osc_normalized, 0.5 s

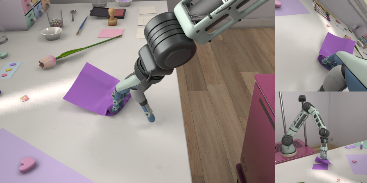R 783 157 757, -9 1 -100, 85 -52 -8, 81, tips 12 -10 103, 18 89 104, 3 90 105, -10 90 102, -24 88 86. Camera 732 734 1182, 6 -84 -54, -100 -4 -4

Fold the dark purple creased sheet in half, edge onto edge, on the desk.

[-0.073, -0.015, 0.268, 0.116, 0.031, -0.056, -1.00, 0.000, 0.000, 0.000, -0.001, -0.010, 0.001, 0.000, 0.000, 0.000, 0.000, 0.000, 0.000, 0.000, 0.000, 0.000]
